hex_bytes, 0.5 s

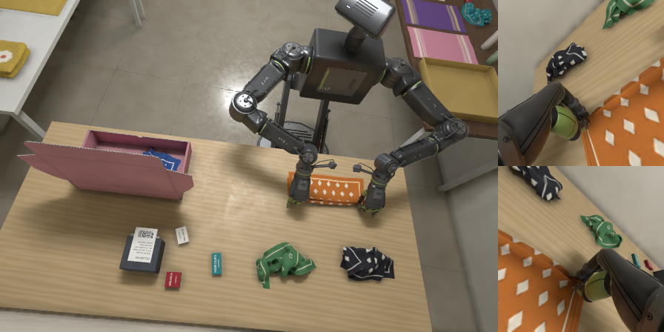R 306 1057 356, -1 100 -1, -9 -1 -100, 0, tips 16 35 124, 22 48 125, 5 47 125, -12 47 122, -28 88 109. L 574 1058 335, 1 100 0, 9 0 100, 0, tips 17 -31 123, 21 -44 124, 6 -43 123, -12 -47 122, -28 -88 110. Base. Camera 1082, 9 90 42, 100 -10 0

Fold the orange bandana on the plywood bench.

7FE8917EC8087F38005F07D455D8A1816A6D8617F9A248357E99B78038007E08028047657ED80080080069E7DBA2387081A5BA85F7F460182E7FC6677FC7FF818800800800800
